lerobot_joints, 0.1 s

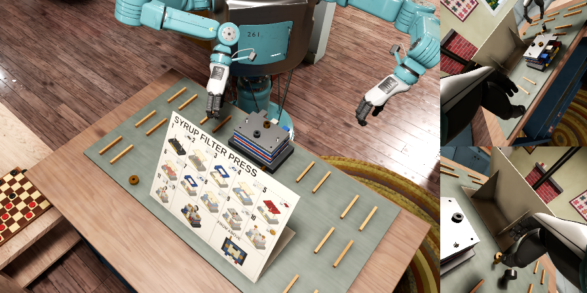R joints 133 42 -117 133 59 -90 116, 504 -207 172, 16 -9 -98, 90 -41 18, 44, tips 15 17 124, 24 76 125, 6 76 125. L joints 104 42 -74 71 107 -76 -37, 620 219 210, 0 0 -100, -41 91 0, 34, tips 15 -22 124, 21 -71 125, 4 -71 125. Torso joints 202. Base. Camera 1297 -248 1012, -61 3 -79, 10 99 -3
{"right_j1.pos": 133.3, "right_j2.pos": 41.5, "right_j3.pos": -117.3, "right_j4.pos": 132.7, "right_j5.pos": 58.9, "right_j6.pos": -90.2, "right_j7.pos": 115.5, "right_grip.pos": 46, "right_thumb_x.pos": 15.5, "right_thumb_y.pos": 17.3, "right_thumb_z.pos": 124.2, "right_index_x.pos": 23.8, "right_index_y.pos": 76.4, "right_index_z.pos": 125.1, "right_middle_x.pos": 6.3, "right_middle_y.pos": 76.5, "right_middle_z.pos": 125.1, "left_j1.pos": 103.9, "left_j2.pos": 42.3, "left_j3.pos": -74.1, "left_j4.pos": 71.4, "left_j5.pos": 107.3, "left_j6.pos": -75.9, "left_j7.pos": -36.6, "left_grip.pos": 35, "left_thumb_x.pos": 15.3, "left_thumb_y.pos": -22.3, "left_thumb_z.pos": 124.2, "left_index_x.pos": 21.2, "left_index_y.pos": -71.2, "left_index_z.pos": 125.3, "left_middle_x.pos": 4.0, "left_middle_y.pos": -71.2, "left_middle_z.pos": 124.8, "t1.pos": 202.4, "forward.pos": 0.0, "left.pos": 0.0, "turn_left.pos": 0.0}

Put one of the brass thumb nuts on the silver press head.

{"right_j1.pos": 136.6, "right_j2.pos": 61.9, "right_j3.pos": -120.8, "right_j4.pos": 137.3, "right_j5.pos": 54.7, "right_j6.pos": -80.4, "right_j7.pos": 95.2, "right_grip.pos": 46, "right_thumb_x.pos": 15.1, "right_thumb_y.pos": 17.3, "right_thumb_z.pos": 124.0, "right_index_x.pos": 23.8, "right_index_y.pos": 76.7, "right_index_z.pos": 125.1, "right_middle_x.pos": 6.2, "right_middle_y.pos": 76.6, "right_middle_z.pos": 125.0, "left_j1.pos": 103.9, "left_j2.pos": 42.3, "left_j3.pos": -74.2, "left_j4.pos": 71.4, "left_j5.pos": 107.2, "left_j6.pos": -76.0, "left_j7.pos": -36.6, "left_grip.pos": 35, "left_thumb_x.pos": 15.4, "left_thumb_y.pos": -22.0, "left_thumb_z.pos": 124.2, "left_index_x.pos": 21.2, "left_index_y.pos": -71.3, "left_index_z.pos": 125.2, "left_middle_x.pos": 4.1, "left_middle_y.pos": -70.7, "left_middle_z.pos": 124.7, "t1.pos": 202.5, "forward.pos": 0.0, "left.pos": 0.0, "turn_left.pos": 0.0}
